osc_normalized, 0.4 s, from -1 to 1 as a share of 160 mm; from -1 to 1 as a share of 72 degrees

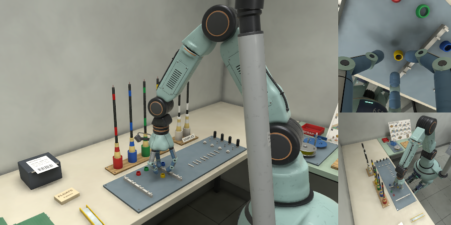R 355 103 44, 0 0 -100, 6 -100 0, 38, tips 0 -27 147, 23 14 147, -23 14 147. Base. Camera -342 762 603, 67 -67 -33, -71 -71 1

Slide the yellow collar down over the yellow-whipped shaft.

[0.001, 0.004, -0.140, 0.004, 0.000, -0.001, 0.47, 0.000, 0.000, 0.000, 0.000, 0.000, 0.000, 0.000, 0.000, 0.000, 0.000, 0.000, 0.000]
